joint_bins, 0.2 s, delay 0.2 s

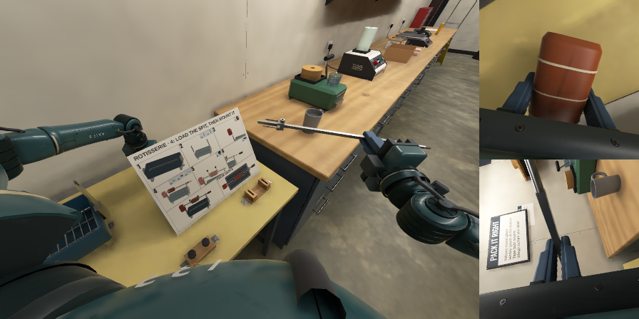R joints 70 61 -90 130 -23 -57 8, 527 -167 335, 97 23 0, 0 0 -100, 8. L joints 69 69 -89 72 -95 64 27, 474 529 76, 10 6 -99, 39 -92 -1, 60. Torso joints 480. Base. Head 18 44. Camera 108 25 592, 68 22 -69, 31 -95 0

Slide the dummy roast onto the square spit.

128 128 128 128 129 128 128 0 150 125 131 126 131 154 90 115 127 128 128 128 128 128
